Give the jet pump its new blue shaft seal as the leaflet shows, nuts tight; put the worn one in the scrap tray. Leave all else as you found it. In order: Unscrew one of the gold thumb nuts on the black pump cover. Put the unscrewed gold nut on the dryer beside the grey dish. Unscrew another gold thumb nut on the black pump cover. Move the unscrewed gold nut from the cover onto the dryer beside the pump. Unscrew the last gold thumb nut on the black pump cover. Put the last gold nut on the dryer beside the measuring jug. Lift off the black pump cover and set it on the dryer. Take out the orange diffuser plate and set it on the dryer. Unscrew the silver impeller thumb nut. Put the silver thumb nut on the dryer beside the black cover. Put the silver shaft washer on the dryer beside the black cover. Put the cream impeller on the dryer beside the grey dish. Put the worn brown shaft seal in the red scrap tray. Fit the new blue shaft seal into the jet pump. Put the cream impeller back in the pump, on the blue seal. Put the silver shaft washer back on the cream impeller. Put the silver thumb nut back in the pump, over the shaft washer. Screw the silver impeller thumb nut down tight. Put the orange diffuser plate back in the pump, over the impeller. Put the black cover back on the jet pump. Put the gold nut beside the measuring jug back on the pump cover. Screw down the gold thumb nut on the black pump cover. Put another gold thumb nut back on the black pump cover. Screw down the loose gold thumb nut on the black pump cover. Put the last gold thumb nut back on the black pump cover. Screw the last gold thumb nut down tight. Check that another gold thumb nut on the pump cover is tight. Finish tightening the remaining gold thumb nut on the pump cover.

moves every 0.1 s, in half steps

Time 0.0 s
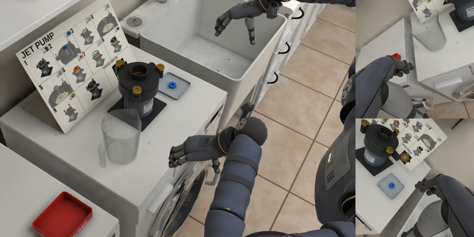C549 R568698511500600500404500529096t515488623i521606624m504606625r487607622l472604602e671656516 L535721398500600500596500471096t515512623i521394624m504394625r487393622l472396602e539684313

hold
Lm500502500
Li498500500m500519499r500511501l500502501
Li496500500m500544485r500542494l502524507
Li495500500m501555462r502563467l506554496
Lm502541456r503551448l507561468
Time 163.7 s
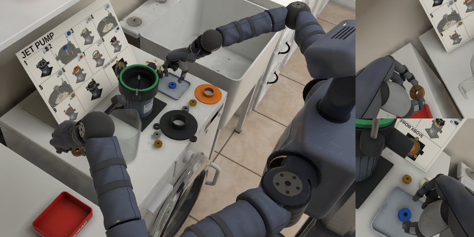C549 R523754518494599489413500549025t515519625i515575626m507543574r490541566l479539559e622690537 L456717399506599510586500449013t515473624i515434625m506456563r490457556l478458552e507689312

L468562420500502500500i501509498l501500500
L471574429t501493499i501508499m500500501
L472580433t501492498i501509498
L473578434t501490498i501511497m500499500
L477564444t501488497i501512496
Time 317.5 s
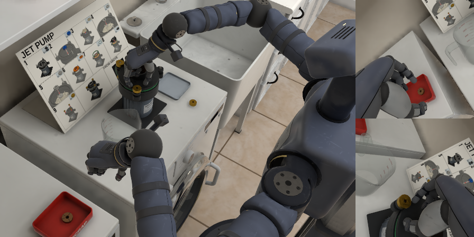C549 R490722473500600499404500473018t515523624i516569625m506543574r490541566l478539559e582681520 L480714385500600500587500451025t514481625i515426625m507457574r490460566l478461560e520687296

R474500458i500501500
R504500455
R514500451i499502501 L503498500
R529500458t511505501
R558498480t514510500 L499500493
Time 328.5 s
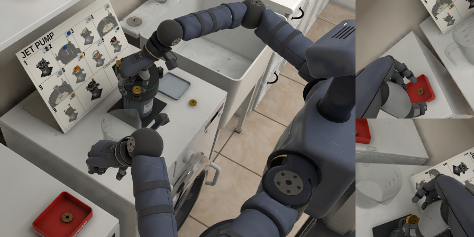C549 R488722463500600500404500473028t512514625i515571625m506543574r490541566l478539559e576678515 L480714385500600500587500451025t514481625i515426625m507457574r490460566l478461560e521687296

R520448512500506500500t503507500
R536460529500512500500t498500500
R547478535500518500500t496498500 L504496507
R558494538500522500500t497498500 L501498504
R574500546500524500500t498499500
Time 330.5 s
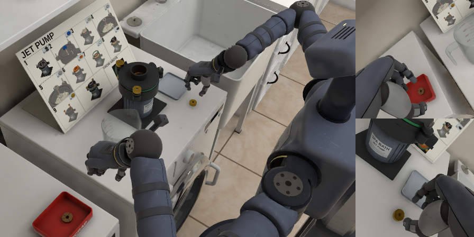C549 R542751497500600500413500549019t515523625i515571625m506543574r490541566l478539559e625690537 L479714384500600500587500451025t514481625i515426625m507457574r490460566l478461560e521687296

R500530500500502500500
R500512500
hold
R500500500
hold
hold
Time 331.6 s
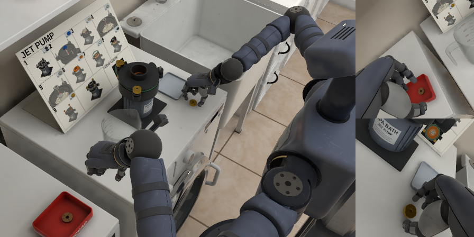C549 R541763497500600500413500549024t515520625i515574625m506543574r490541566l478539559e623695536 L479714384500600500587500451025t514481625i515426625m507457574r490460566l478461560e521687296

hold
hold
R500500500
Rt500506500i499496500
Ri499495500
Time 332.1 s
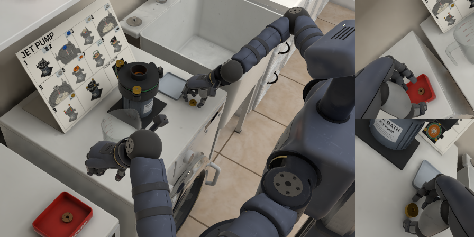C549 R542764497500600500413500549023t515521625i515573625m506543574r490541566l478539559e623695536 L479714384500600500587500451025t514481625i515426625m507457574r490460566l478461560e521687296

Rt500506500i500495500
Rt500505500i500494500
Rt500505500i500494500
Rt500505500i500494500
Rt500501500i500498500
Rt500506498i501492498m500501499r500500499
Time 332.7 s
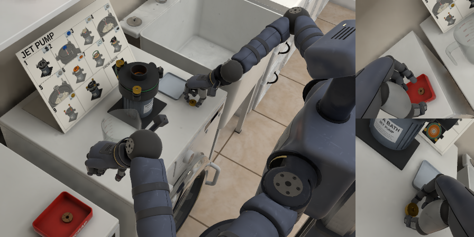C549 R542764497500600500413500549012t515528625i515566626m506543574r490541566l478539559e623695536 L479714384500600500587500451025t514481625i515426625m507457574r490460566l478461560e521687296

Rt501513496i502486496m500500497r500500497l501500497
Rt502518494i503482494
Rm500500497r500500497
Rt501517495i502482494m500500497r500500497l501500498
R500496500i502482494m500500497l501500498
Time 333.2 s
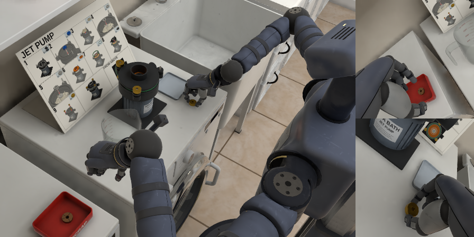C549 R542764497500600500413500549010t515530624i515565625m506544570r490540562l479539556e623695536 L479714384500600500587500451025t514481625i515426625m507457574r490460566l478461560e521687296

R500478500m500500497r500500497l500500498
R497454500m500500497r500500497l500500498
R492428500
R486408500m500500497r500501497l500501498e493454501
R477398499e484448498 Le501500501
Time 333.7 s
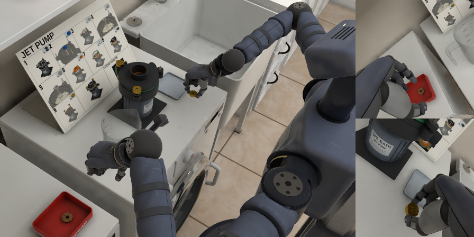C549 R540750497499600500413500549010t515529624i515565625m506544566r490540558l479540553e624689537 L479714384500600500587500451025t514481625i515426625m507457574r490460566l478461560e520687296

R469398499e480450497
R466400499m500501498r499501499l500501499
R465400498
R456402498
R446412499501500499500r500502499
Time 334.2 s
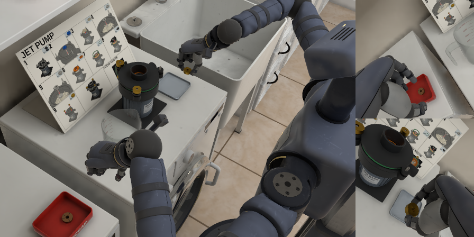C549 R531723497500600500413500549010t515529624i515565625m506544563r490542556l478541551e616677535 L479714384500600500587500451025t514481625i515426625m507457574r490460566l478461560e520687296

R426436498e437464480
R411462497e426474474
R417482497e435486476
R438496499e455496482
R465500501
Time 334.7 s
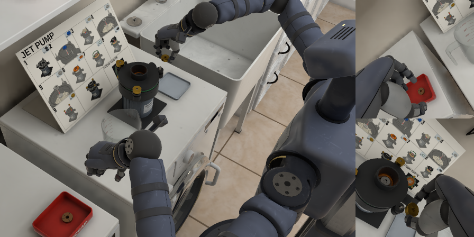C549 R511713496501600500413501549010t515529624i515565625m506545563r490543556l478541551e600671529 L479714384500600500587500451025t514481625i515426625m507457574r490460566l478461560e520687296

R484500501
R494500500
R497500500
hold
hold
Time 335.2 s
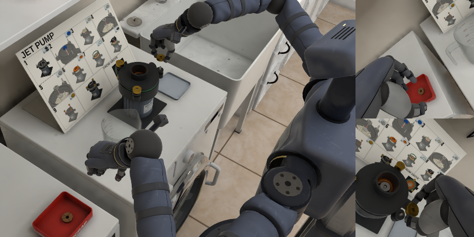C549 R508713496500600500413500549010t515529624i515565625m506545563r490543556l478541551e598671528 L479714384500600500587500451025t514481625i515426625m507457574r490460566l478461560e520687296

hold
R503512500
R504526499
R503530500
R501526501
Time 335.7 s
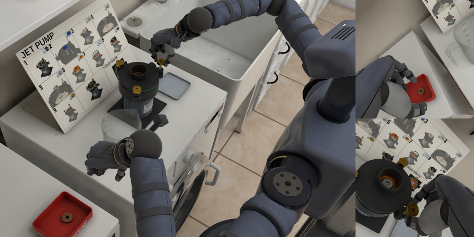C549 R509718496500600500413500549010t515529624i515565625m506545563r490543556l478541551e598673529 L479714384500600500587500451025t514481625i515426625m507457574r490460566l478461560e520687296

R501520499
R501516499
R500514500
R500512500
R500508500
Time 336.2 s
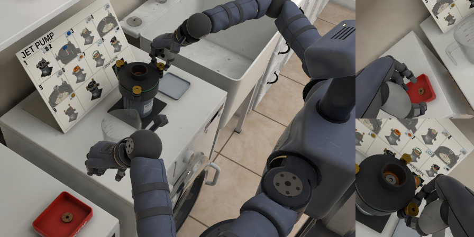C549 R509723496500600500413500549010t515529624i515565625m506545563r490543556l478541551e598676529 L479714384500600500587500451025t514481625i515426625m507457574r490460566l478461560e520687296

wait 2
Rt501513496i502487496
Rt500504499i501495499
Rt500499500i500501500
Rt500498500i500502500
Rt500497500i500503500
Rt500496500i500504500
Rt500496500i500504500m500499505r500498504l500499502
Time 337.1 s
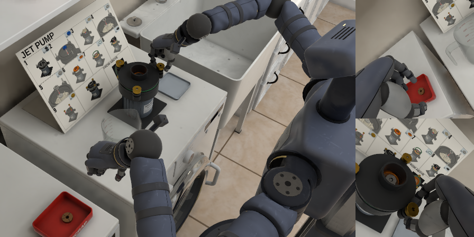C549 R509723496500600500413500549016t515526624i515569626m506545563r490543556l478541551e598676529 L479714384500600500587500451025t514481625i515426625m507457574r490460566l478461560e520687296

Rm500498507r500499503l501498505
Ri500501500m500498507r500498507l500499504
Rm500500506r500499504
Rm500501504r500500504l500500502
Rm500501503r500500502
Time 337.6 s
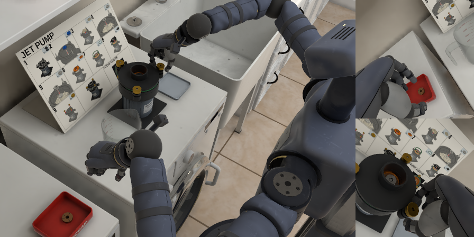C549 R509723496500600500413500549019t515523624i515571626m506543572r490541563l478540557e598676529 L479714384500600500587500451025t514481625i515426625m507457574r490460566l478461560e520687296

R500498500r500500502
Rr500500502l500500502
R502498496r500500502
R506498475r500499501
R512498458r500499501l501500501
R516498482m500500501
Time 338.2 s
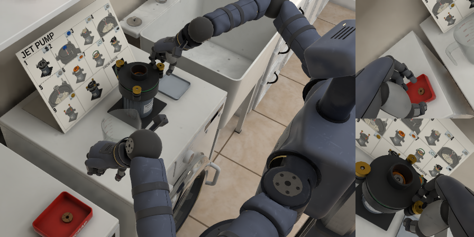C549 R510722491500600500413500549021t515523624i515573626m506543574r490540566l478540559e597675528 L479714384500600500587500451025t514481625i515426625m507457574r490460566l478461560e520687296

R518500522l501499501 L501500499
R526500542i500496499e542498518
R527502549i499494499
R492502549i499489498
R451500541i500490499
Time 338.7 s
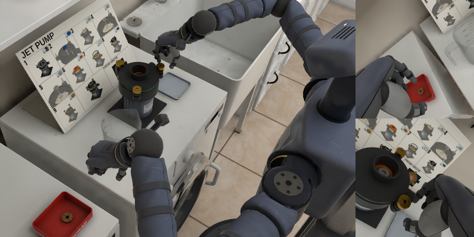C549 R511722501500600500413500549019t515523624i515570625m506543574r490540566l479539560e603676531 L480714384500600500587500451025t514481625i515426625m507457574r490460566l478461560e520687296

R445500506i500499500
R464502471i500502501
R475500460
R478500454t510504501e466492482
R510500446499498501500t515508501e492488494 L499500496
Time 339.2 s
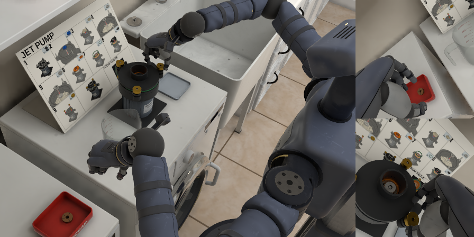C549 R504722496501600500413501549029t506513624i515571626m506543574r490540566l479539560e594676527 L480713385500600500587500451025t514481625i515426625m507457574r490460566l478461560e520687296

R543500453t515513500
R550502491t505506499
R536498529t498500500 L504496504
R530498543t496498500
R526502547
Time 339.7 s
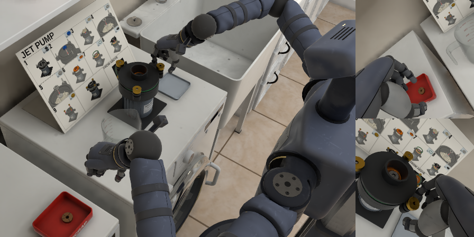C549 R513722496500600500412500548023t516523624i515579626m506543574r490540566l479539560e601675530 L479714384500600500587500451025t514481625i515426625m507457574r490460566l478461560e521687296

R490502548500502500500i498490498 L503500503
R451500541500502500500i500491498
R446500507i500498500e458496482
R464502471i500501501e464488482 L494502497
R474498458e462494481
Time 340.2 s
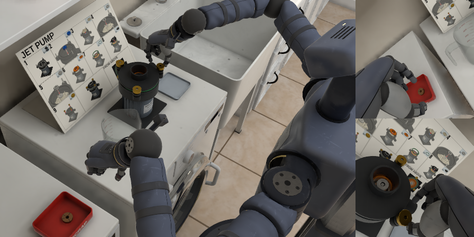C549 R505723500501600500413501549024t505518624i515571626m506543574r490540566l479539560e598675529 L479714384500600500587500451025t514481625i515426625m507457574r490460566l478461560e520687296

R480498453e466496482
R510500446t514509501 L499500496
R543500453t513513500
R550500491t504506500 L499502499
R536498529t498500500 L504498504
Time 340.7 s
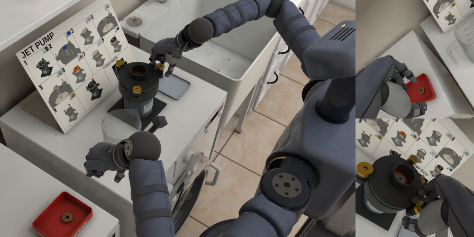C549 R511722491500600500413500549019t518525625i516573626m506543574r490540566l479539560e597675528 L479714383500600501587500451025t514481625i515426625m507457574r490460566l478461560e521687296

R529500545
R526504547i499495499
R490502545i500490498e514498506 L503498503
R450498540i500492499
R446498507i500499500
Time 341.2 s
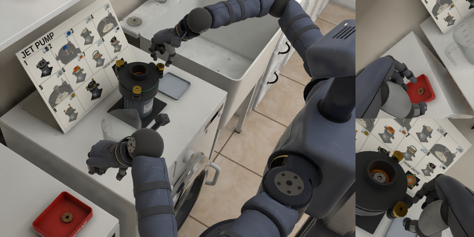C549 R508722502500600500413500549018t515523625i515569625m506543574r490540566l479539560e601676530 L480714384500600500587500451025t514481625i515426625m507457574r490460566l478461560e520687296

R465504472
R474500458 L499502499
R478500454t509503500
R510500446t514508500 L497502494
R543500450t514513499
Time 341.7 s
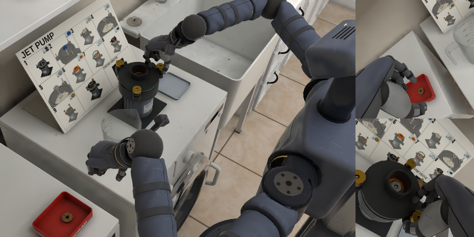C549 R506723492500600500413500549021t516521624i515571625m506543574r490540566l479539560e594676527 L479714384500600500587500451025t514481625i515426625m507457574r490460566l478461560e521687296

R548500490t505506499e535492516
R536498529t499500500 L504496504
R530500543t497498501
R526504547
R490502548t498499500i498490499 L503498503
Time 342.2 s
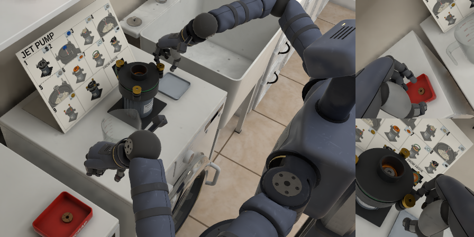C549 R514723498500600500413500549021t516522625i515573626m506543574r490540566l479539560e603676531 L479714384500600500587500451025t514481625i515426625m507457574r490460566l478461560e521687296

R451500541i500491499
R446500507i500498500 L500500497
R465502472i500501500
R475500457t502501500e466490482
R480498453t509504501i500501500
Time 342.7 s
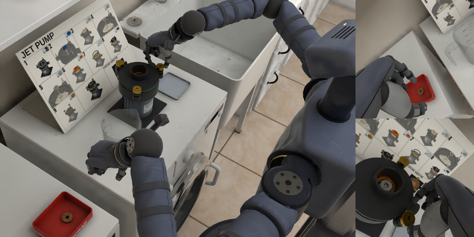C549 R505723498501600500413501549028t504514624i515571625m506543574r490540566l479539560e596676528 L480714384500600500587500451025t514481625i515426625m507457574r490460566l478461560e520687296

R510498446t514508501
R543500453t513513500
R548502490t504506499
R536500529t499500500
R529500545t497498500
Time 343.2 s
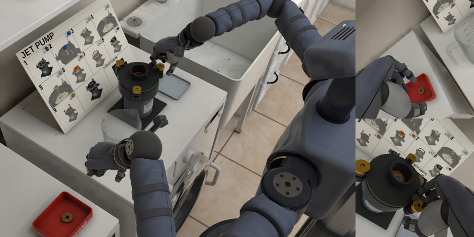C549 R511722493499600500413499548022t517524624i516578626m506543574r490540566l479539560e598676529 L479714383500600500587500451025t514481625i515426625m507457574r490460566l478461560e521687296

R526502547
R492502546i499490499e513498505 L503498503
R451498541i500491499
R446498507i500498500 L499500499
R464502471i500501500
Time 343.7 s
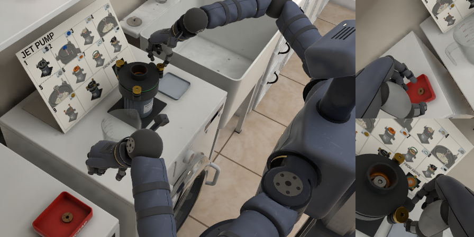C549 R506723501501600500413501549020t510521624i515570625m506543574r490540566l479539560e599676529 L479714384500600500587500451025t514481625i515426625m507457574r490460566l478461560e520687296

R474500458
R478500454t509503501
R510500446t514508501 L499502496
R543500450t514513500e514492506 L494504494
R548500490t504506499e535490516
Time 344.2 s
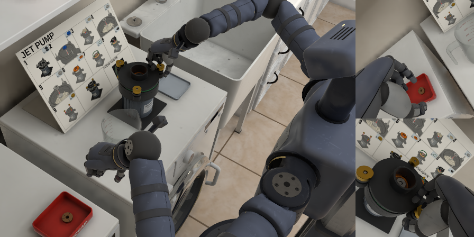C549 R509723490500600500413500549018t518524625i515571625m506543574r490540566l479539560e595675527 L479714383500600500587500451025t514481625i515426625m507457574r490460566l478461560e521687296

R536500529t499501500 L504498504
R531502545t497498500
R526504547t497498500
R490502548i499490499 L503498503
R451498541i500491499
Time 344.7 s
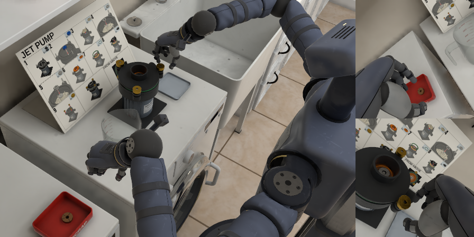C549 R511723501500600500413500549020t515523624i515571625m506543574r490540566l479539560e603676531 L480714384500600500587500451025t514481625i515426625m507457574r490460566l478461560e521687296

R448500506i500498500
R464502471 L494502497
R474500458i500502500
R473500457t509503501i500501500e465490481
R475498466t515508501e469492482 L499502496
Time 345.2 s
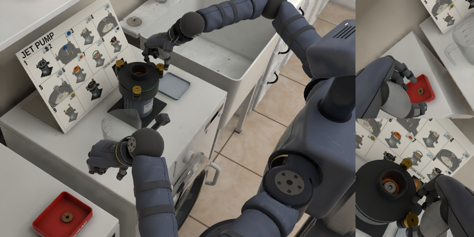C549 R504723497501600500413501549030t505512624i515571625m506543574r490540566l479539560e594676527 L480714385500600500587500451025t514481625i515426625m507457574r490460566l478461560e520687296

R481500483t516514500e487496493 L494504494
Rt509513499
R503500506t499502500 L503498506
Rt496498500 L506496506
R510498496t495497500
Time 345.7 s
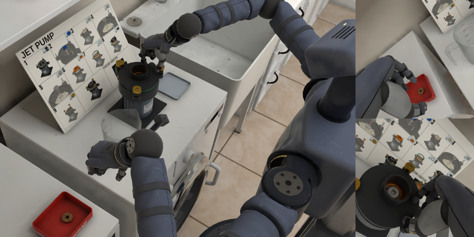C549 R502723495500600500413500549018t518524624i515571625m506543574r490540566l479539560e592675526 L480714384500600500587500451025t514481625i515426625m507457574r490460566l478461560e521687296

R533500477t497498500
R560500467
R555500494
R533500526
R526500542
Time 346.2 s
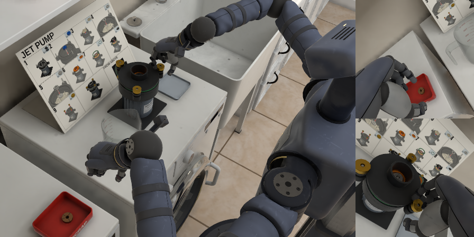C549 R511723493499600500412499548023t515523624i517578626m506543574r490540566l479539560e599676529 L479714383500600501587500451025t514481625i515426625m507457574r490460566l478461560e521687296

R524502549
R492502549i498490499e508500503
R451500541i500491499e478498491
R446498507i500498500
R464502471
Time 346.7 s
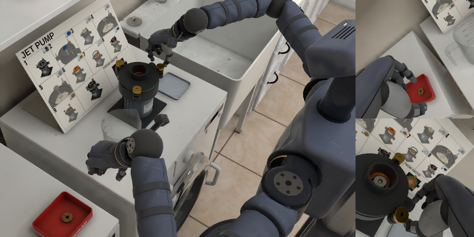C549 R506723501501600500413501549021t510521624i515570625m506543574r490540566l479539560e599676529 L479714384500600500587500451025t514481625i515426625m507457574r490460566l478461560e520687296

R474500458i500501500
R478500454t510504500i500501500 L501498499
R511500448t515509500 L499500496
R543500453t514513500e518488507
R548500490t504506500e534492515
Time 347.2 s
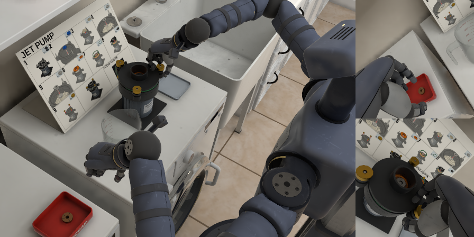C549 R509723490500600500413500549018t519524624i515571625m506543574r490540566l479539560e595675527 L479714383500600501587500451025t514481625i515426625m507457574r490460566l478461560e521687296

R536498529t498500500 L504498504
R530500543
R526502547t497498500
R492502546i499490499 L503498503
R451500541i500491499
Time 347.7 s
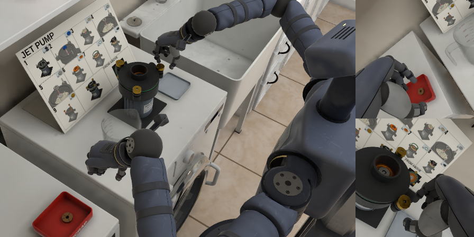C549 R511723501500600500413500549019t515523624i515571626m506543574r490540566l479539560e603676531 L480714384500600500587500451025t514481625i515426625m507457574r490460566l478461560e520687296

R445502506i500498500
R464502471i500501500e465490484
R474498458 L499502499
R478498454t510503501
R510500446t514508501 L499502493
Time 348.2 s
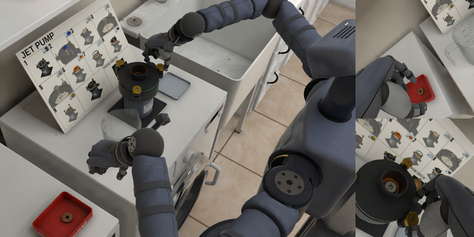C549 R504723495500600500413500549027t511515625i515571625m506543574r490540566l479539560e594675527 L480714384500600500587500451025t514481625i515426625m507457574r490460566l478461560e520687296

R545500451t514513500
R548500490t504506499
R536498529t499501500 L506496506
R529500545t497498500 L504496507
R526504547t497498500
